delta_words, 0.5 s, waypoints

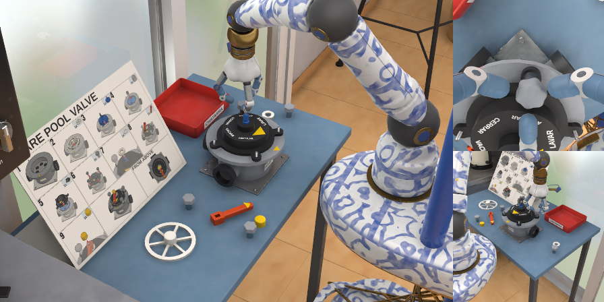R 37 1064 1446, 0 100 0, 97 0 -23, 38, tips 0 -27 133, 24 14 132, -23 13 132. Base. Camera 1195, 0 64 76, 100 0 0

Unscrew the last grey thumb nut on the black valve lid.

R right 2 down 5 tipaway 0 close 9t500505500i496498501m504498501 B500500500
